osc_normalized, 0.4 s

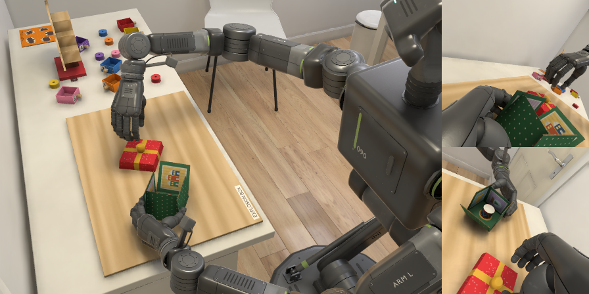R 540 -405 914, 0 0 -100, 49 87 0, 44, tips 15 17 124, 20 76 125, 4 76 126, -13 77 122, -27 79 109. L 542 -179 850, -47 -82 -34, -84 53 -10, 85, tips 13 3 124, 22 -97 125, 5 -96 125, -13 -95 122, -27 -93 107. Base. Camera 656 468 1664, -28 -67 -69, -93 37 1

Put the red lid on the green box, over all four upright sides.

[-0.002, 0.006, -0.201, 0.000, 0.000, 0.000, 0.08, 0.000, 0.000, 0.000, 0.000, 0.000, 0.000, 0.000, 0.000, 0.000, 0.000, 0.000, 0.000, 0.000, 0.000, 0.000, 0.000, 0.000, 0.000, 0.000, 0.000, 0.000, -0.46, 0.000, 0.000, 0.000, 0.000, 0.000, 0.000, 0.000, 0.000, 0.000, 0.000, 0.000, 0.000, 0.000, 0.000, 0.000, 0.000, 0.000, 0.000]
